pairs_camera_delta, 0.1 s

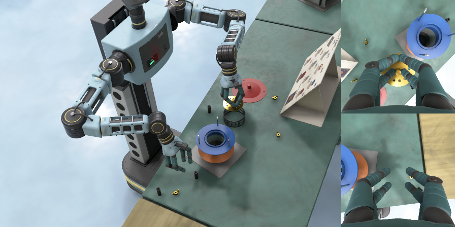R 49 200 1621, 44 75 49, -58 66 -49, 30, tips 18 -23 131, 19 23 131, -19 23 131, -19 -23 131. L 268 -49 1731, 20 86 47, -97 25 -5, 0, tips 19 8 131, 19 -5 131, -19 -13 131, -19 13 131. Base. Camera 2292, -13 -66 -74

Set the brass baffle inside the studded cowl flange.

R: position x=+0 y=+0 z=+0 grip=+1 thumb thumb_x=+0 thumb_y=+0 thumb_z=+0 index index_x=+0 index_y=+1 index_z=+0 middle middle_x=+0 middle_y=+0 middle_z=+0 ring ring_x=+0 ring_y=+0 ring_z=+0 | L: position x=-38 y=+29 z=-45 rotation rx=-0.2 ry=+1.4 rz=+1.5 thumb thumb_x=+0 thumb_y=-2 thumb_z=-1 index index_x=+0 index_y=+4 index_z=-2 middle middle_x=+0 middle_y=+6 middle_z=-2 ring ring_x=+0 ring_y=-6 ring_z=-2
